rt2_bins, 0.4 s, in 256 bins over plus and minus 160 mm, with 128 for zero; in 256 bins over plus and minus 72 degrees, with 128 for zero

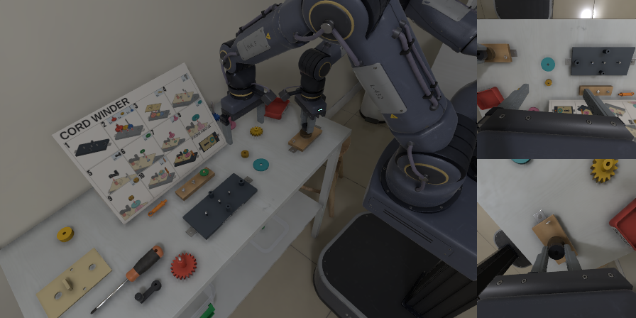R 426 90 59, 0 0 -100, 93 -37 0, 31. L 472 317 164, 0 0 -100, 0 100 0, 110. Base. Camera 5 697 696, 55 -40 -74, -66 -75 -8

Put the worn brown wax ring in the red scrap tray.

0 125 123 150 128 128 127 253 126 121 125 128 128 128 12 128 128 128
